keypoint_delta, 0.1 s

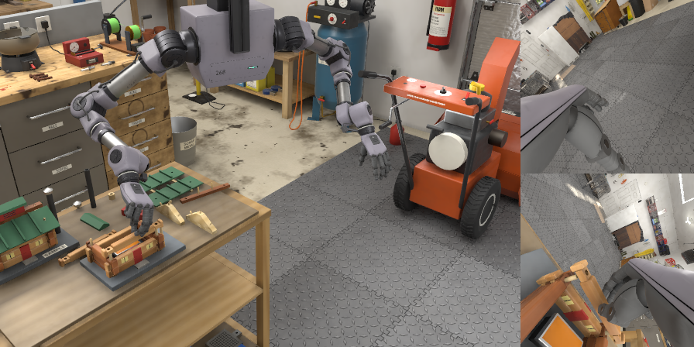R -362 885 1237, -19 86 -46, 77 -16 -62, 10, tips 15 36 124, 22 62 125, 5 59 125, -12 43 56, -28 40 51. L 413 976 1754, 0 100 0, -43 0 90, 96, tips 15 12 123, 26 -105 124, 5 -106 125, -16 -106 122, -40 -102 103. Base. Camera 1755, 0 49 87, 100 1 0

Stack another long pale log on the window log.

R496501503514498487499500500t506535482i498478491m500483492r500500500l500499500 B500500500
